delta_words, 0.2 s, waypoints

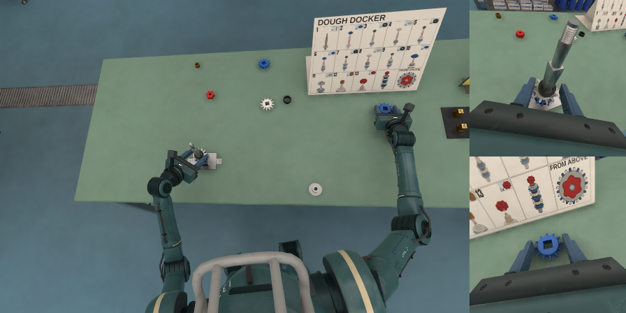R 457 1058 515, 7 54 84, 100 1 -9, 57. L -266 970 326, 42 59 69, 85 2 -53, 48. Base. Camera 1074, -12 94 31, 99 13 0

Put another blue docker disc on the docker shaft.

R left 2 up 7 tipaway 0 close 10 L left 3 up 4 near 6 B500500500
